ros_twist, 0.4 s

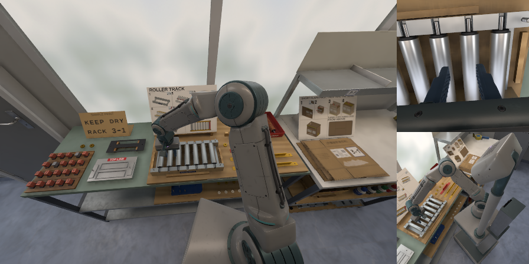R 323 438 117, 0 0 -100, -40 92 0, 37. Base. Head 18 48. Camera -2 175 733, 64 21 -74, 31 -95 0

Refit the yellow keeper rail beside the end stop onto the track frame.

twist: {linear: {x: 0.103, y: -0.249, z: 0.019}, angular: {x: 0.00, y: 0.01, z: 0.39}}
gripper: {position: 0.026}
cmd_vel: {linear: {x: 0.000, y: 0.000}, angular: {z: 0.000}}
head: {pan: 0.00, tilt: 0.00}
